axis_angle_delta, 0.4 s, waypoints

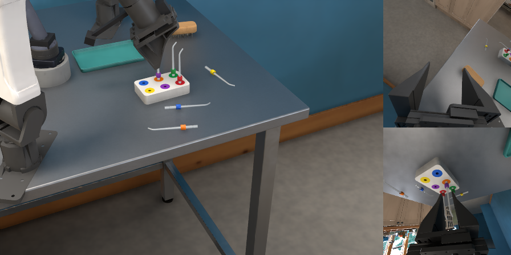R 255 -17 69, 48 13 -87, -26 97 1, 22. L 302 359 122, 68 -42 -60, -49 -87 5, 75. Camera 480 -1009 644, -12 80 -60, 99 14 0

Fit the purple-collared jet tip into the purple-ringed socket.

right position: 0.6 0.2 -0.9; rotation: -0.30 0.77 0.57 0.9
left position: 0.0 0.0 0.0
